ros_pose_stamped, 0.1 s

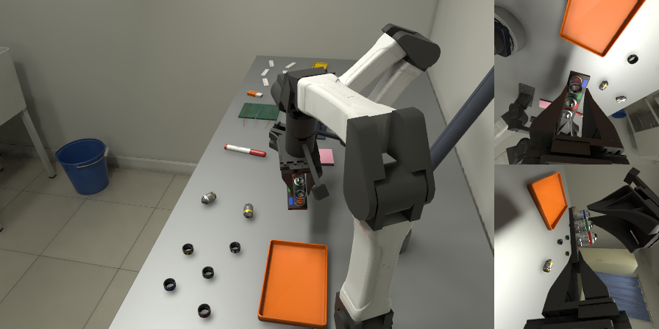R 221 -70 133, 25 94 -23, -4 25 97, 7. L 199 40 152, 3 -25 -97, 97 25 -3, 31. Camera 153 681 687, 19 -79 -59, -98 -22 -3
right_pose: {position: {x: 0.2214, y: -0.0696, z: 0.1328}, orientation: {x: 0.060, y: 0.782, z: 0.611, w: 0.111}}
right_gripper: {position: 0.0074}
left_pose: {position: {x: 0.1988, y: 0.0400, z: 0.1523}, orientation: {x: 0.605, y: 0.786, z: -0.091, w: 0.090}}
left_gripper: {position: 0.0307}

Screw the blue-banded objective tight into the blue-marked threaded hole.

right_pose: {position: {x: 0.2215, y: -0.0696, z: 0.1326}, orientation: {x: 0.061, y: 0.782, z: 0.610, w: 0.111}}
right_gripper: {position: 0.0000}
left_pose: {position: {x: 0.1975, y: 0.0392, z: 0.1526}, orientation: {x: 0.429, y: 0.894, z: -0.108, w: 0.070}}
